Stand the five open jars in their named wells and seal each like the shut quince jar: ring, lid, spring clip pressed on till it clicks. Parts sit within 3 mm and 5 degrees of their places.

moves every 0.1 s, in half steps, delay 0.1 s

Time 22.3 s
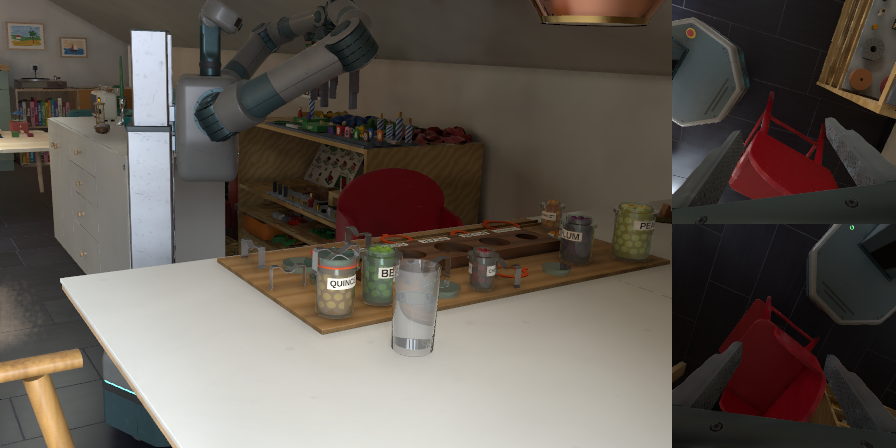C514 R502547767501600498428502569100e508503687 L490549877499600500556500583100e433500937

B502497492
B505494483
B507491473
B509487464
B511484455
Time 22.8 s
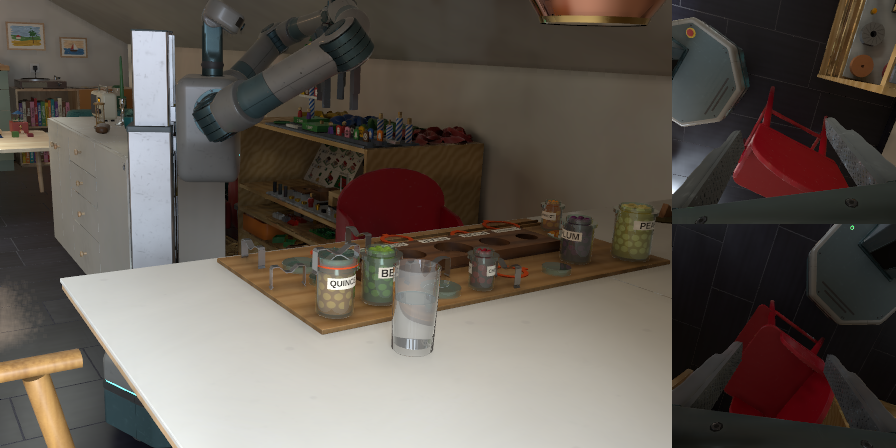C514 R504547756501600498433502574100e503503675 L500549866499600500562501578100e448500930

L498496497 B513482448
B514479441
B516477435
B517475430
B518473425
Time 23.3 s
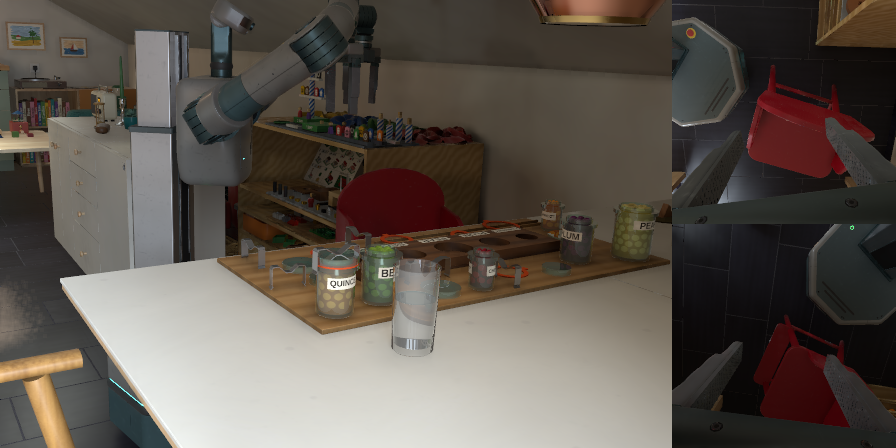C514 R503547721501600498452502588100e485503643 L525549830499600500578501562100e489500904

B518472422
B518471419
R496498498 B519471418
B519471419
B519471420
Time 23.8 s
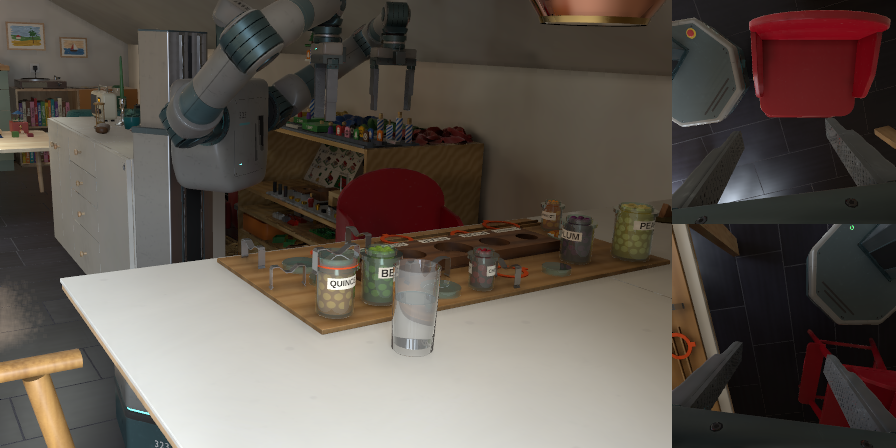C514 R490547677500600498480502598100e449503609 L543549775499600500593501536100e531500856

B518472422
B518474425
B517475429
B516477434
B514479441
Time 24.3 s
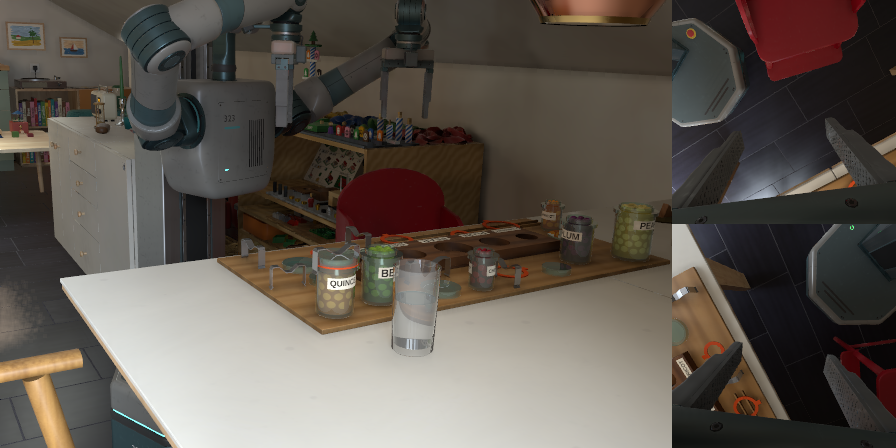C514 R468547642499600498508502600100e409503588 L545549721499600501600501509100e556500803

B512482448
B511484456
B509487464
B507491473
B504494481
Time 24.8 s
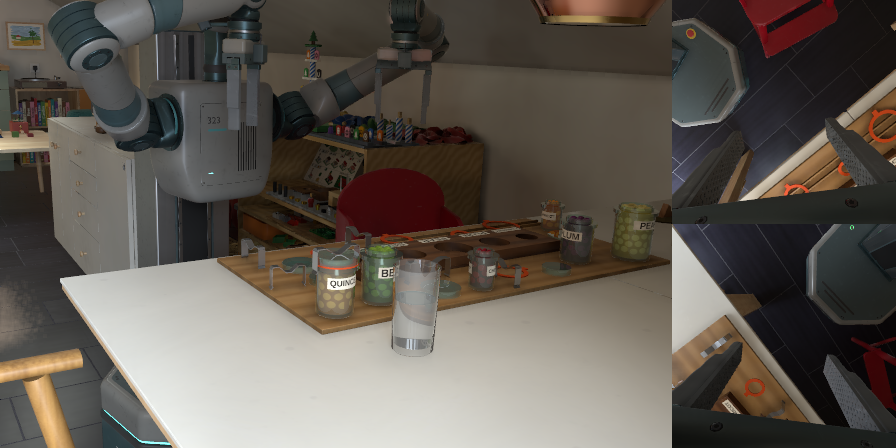C514 R451547625499600498523502597100e385503581 L539549692500600501600500493100e563500771

B502497491
B505500496
B514501493
B527501487
B539501482
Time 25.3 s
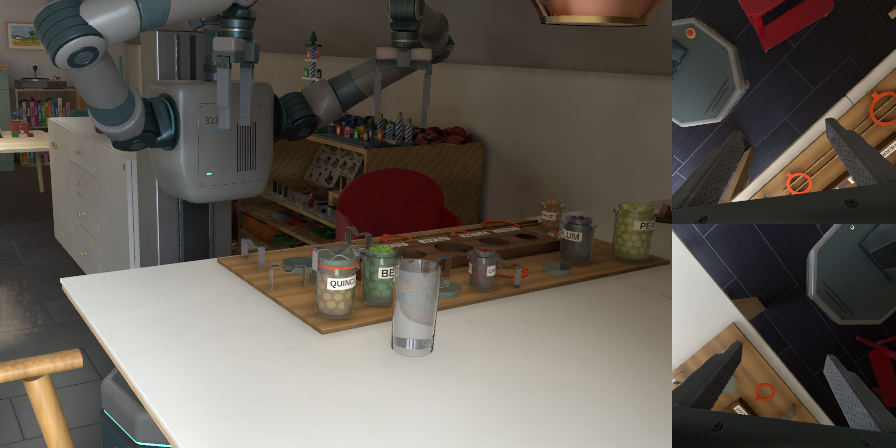C514 R451547618499600498527503596100e383503577 L543549681500600500599500489100e568500760

B547502477
B552502474
B555502473
B554501474
B549501475
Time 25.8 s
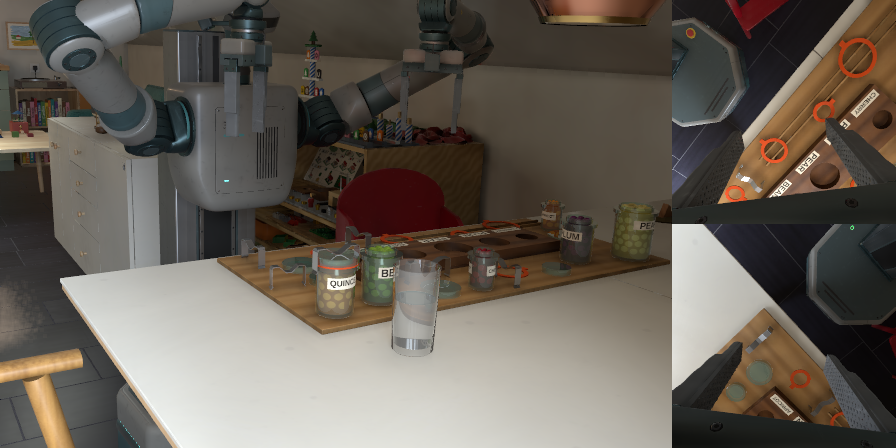C514 R459547593499600498537502593100e387503559 L557549646499600501598501479100e589500725

B541501479
B531501484
B519501490
hold
hold
